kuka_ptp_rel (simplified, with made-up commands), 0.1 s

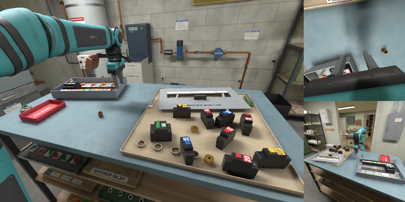R joints -29 2 93 0 84 -89, 604 297 1000, 0 1 -100, -88 -47 0, 53. Base. Camera 191 -280 1268, 66 57 -49, 63 -78 -6

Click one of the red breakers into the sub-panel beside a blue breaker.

PTP_REL {A1 2.24, A2 -0.34, A3 0.34, A4 -0.10, A5 0.21, A6 -1.46}
